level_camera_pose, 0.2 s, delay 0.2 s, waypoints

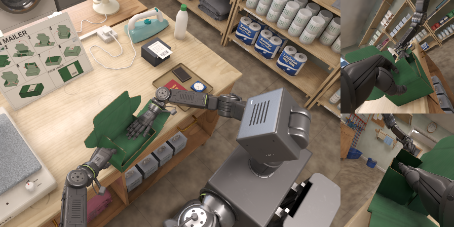R -25 1076 600, -15 87 -47, -64 -45 -63, 25, tips 46 87 62, 22 120 82, 3 129 86, -15 122 82, -33 104 71. L -141 985 445, 22 89 41, -40 46 -79, 24, tips 12 -13 104, 13 -62 105, 5 -37 62, -9 -34 55, -18 -33 50. Base. Camera 1945, 7 83 56, 100 -9 0
R494769400485587453436455437025t500500500i500500500m500500500r500500500l500500500 L465746361522589541460546421024t500500500i500500500m500500500r500500500l500500500 B500500500

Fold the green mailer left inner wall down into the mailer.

R494771400485587452436455438027t504497500l500500501 L467753366518594528450533420027i499493500m500500499r500499499
